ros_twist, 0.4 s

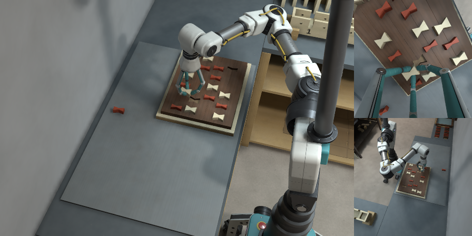R 516 -296 896, 1 -1 -100, -43 90 -1, 17, tips 0 -13 199, 14 9 199, -13 8 199. Base. Camera 253 930 2259, 15 -61 -78, -96 -27 2

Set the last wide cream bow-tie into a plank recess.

twist: {linear: {x: -0.055, y: -0.006, z: -0.041}, angular: {x: 0.02, y: 0.00, z: 0.11}}
gripper: {position: 0.002}
thumb: {thumb_x: 0.000, thumb_y: 0.000, thumb_z: 0.000}
index: {index_x: 0.000, index_y: 0.000, index_z: 0.000}
middle: {middle_x: 0.000, middle_y: 0.000, middle_z: 0.000}
cmd_vel: {linear: {x: 0.000, y: 0.000}, angular: {z: 0.000}}
